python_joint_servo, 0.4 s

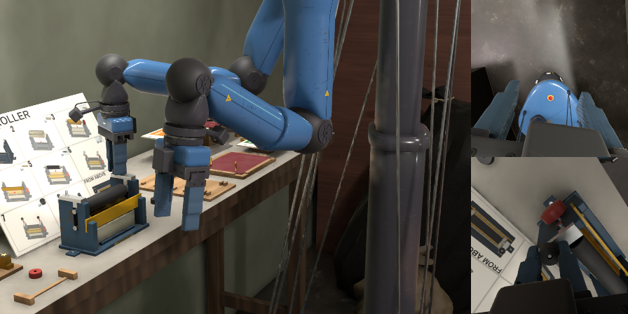R joints -26 20 83 0 -103 168, 509 -5 134, 0 0 -100, -62 79 0, 24. L joints 51 -8 128 1 -112 -6, 277 458 196, 10 10 -99, 70 -71 0, 72. Torso joints 828. Camera 38 1598 624, 12 -96 -27, -99 -12 0
right.servo_j([-0.455, 0.350, 1.441, 0.004, -1.790, 2.933])
right.gripper.move(0.024)
left.servo_j([0.899, -0.134, 2.236, 0.016, -1.960, -0.112])
left.gripper.move(0.072)
torso.move(0.828)

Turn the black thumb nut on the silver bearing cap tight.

right.servo_j([-0.455, 0.350, 1.440, 0.004, -1.789, 2.929])
right.gripper.move(0.036)
